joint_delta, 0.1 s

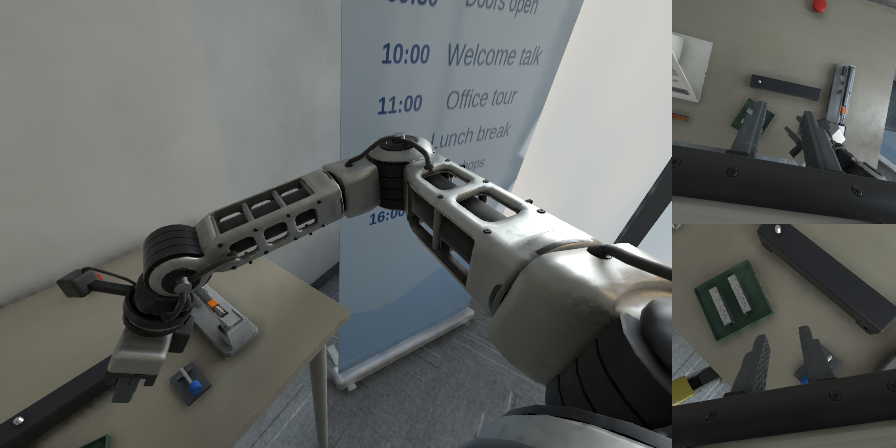R joints 94 26 -102 107 -98 48 17, 435 40 846, 20 48 -85, 92 -39 0, 32. L joints 125 30 -87 104 -84 101 86, 437 106 1105, 47 10 -88, 23 -97 0, 36. Torso joints 311. Base. Camera 111 -56 1207, 67 -53 -52, -62 -78 0

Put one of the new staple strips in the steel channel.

R482422516441535487424500 L535592503559534519470500 B500500500
